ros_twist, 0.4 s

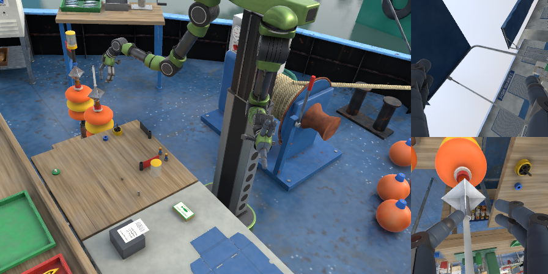R 385 -719 1053, 38 17 -91, -15 98 12, 42, tips 0 -30 145, 12 29 147, -12 29 147. L 403 522 1431, 59 55 59, 43 40 -81, 126, tips 0 75 145, 12 -74 147, -12 -74 147. Base. Camera 1210 1039 2178, -55 -56 -63, -76 64 10

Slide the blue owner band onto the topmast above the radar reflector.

right_twist: {linear: {x: 0.095, y: 0.210, z: -0.098}, angular: {x: -0.15, y: 0.13, z: -0.16}}
right_gripper: {position: 0.042}
right_thumb: {thumb_x: 0.000, thumb_y: 0.000, thumb_z: 0.000}
right_index: {index_x: 0.000, index_y: 0.000, index_z: 0.000}
right_middle: {middle_x: 0.000, middle_y: 0.000, middle_z: 0.000}
left_twist: {linear: {x: -0.001, y: 0.001, z: 0.000}, angular: {x: 0.00, y: 0.00, z: 0.00}}
left_gripper: {position: 0.126}
left_thumb: {thumb_x: 0.000, thumb_y: 0.000, thumb_z: 0.000}
left_index: {index_x: 0.000, index_y: 0.000, index_z: 0.000}
left_middle: {middle_x: 0.000, middle_y: 0.000, middle_z: 0.000}
cmd_vel: {linear: {x: 0.000, y: 0.000}, angular: {z: 0.000}}
